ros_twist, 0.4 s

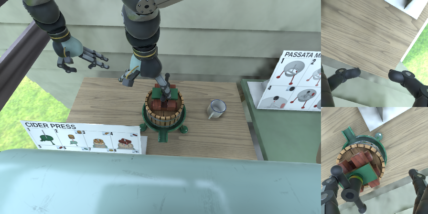R 405 59 312, 0 1 -100, 40 92 1, 126, tips 0 -76 144, 23 102 129, 0 73 146, -23 102 130. L 515 356 269, -3 1 -100, -35 94 2, 46, tips 0 33 129, 23 -101 131, 0 -31 130, -23 -103 129. Base. Camera 120 5 695, 48 2 -88, 5 -100 0

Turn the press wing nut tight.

right_twist: {linear: {x: -0.001, y: 0.042, z: -0.002}, angular: {x: 0.00, y: 0.00, z: 0.00}}
right_gripper: {position: 0.121}
right_thumb: {thumb_x: 0.000, thumb_y: 0.004, thumb_z: 0.003}
right_index: {index_x: 0.000, index_y: 0.000, index_z: 0.000}
right_middle: {middle_x: 0.000, middle_y: 0.000, middle_z: 0.000}
right_ring: {ring_x: 0.000, ring_y: 0.000, ring_z: 0.000}
left_twist: {linear: {x: 0.000, y: 0.000, z: 0.000}, angular: {x: 0.00, y: 0.00, z: 0.00}}
left_gripper: {position: 0.046}
left_thumb: {thumb_x: 0.000, thumb_y: 0.000, thumb_z: 0.000}
left_index: {index_x: 0.000, index_y: 0.000, index_z: 0.000}
left_middle: {middle_x: 0.000, middle_y: 0.000, middle_z: 0.000}
left_ring: {ring_x: 0.000, ring_y: 0.000, ring_z: 0.000}
cmd_vel: {linear: {x: 0.000, y: 0.000}, angular: {z: 0.000}}
